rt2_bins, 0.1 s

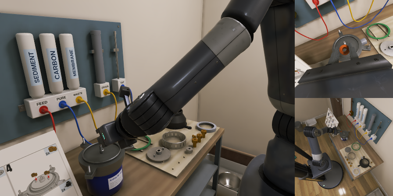R 492 300 199, 82 -11 -57, -13 -99 0, 31. Base. Camera 100 582 457, 61 -73 -29, -77 -63 -4

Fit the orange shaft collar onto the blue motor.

0 134 127 128 128 128 128 255 128 128 128
